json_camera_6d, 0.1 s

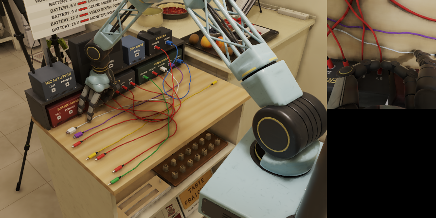R -265 -28 1392, -9 72 69, -66 48 -58, 0, tips 0 -14 159, 30 95 176, 0 8 161, -30 95 177. Camera 832, 0 -81 -59
{"arm": {"position": [-0.265, -0.028, 1.392], "rotation": [0.749, 0.500, -0.434, -0.657, 0.476, -0.585], "gripper": 0.000, "thumb": [0.000, -0.014, 0.159], "index": [0.030, 0.095, 0.176], "middle": [0.000, 0.008, 0.161], "ring": [-0.030, 0.095, 0.177]}}

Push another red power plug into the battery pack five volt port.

{"arm": {"position": [-0.267, -0.030, 1.391], "rotation": [0.750, 0.507, -0.424, -0.654, 0.477, -0.588], "gripper": 0.000, "thumb": [0.000, -0.005, 0.153], "index": [0.030, 0.099, 0.174], "middle": [0.000, -0.005, 0.153], "ring": [-0.030, 0.099, 0.175]}}
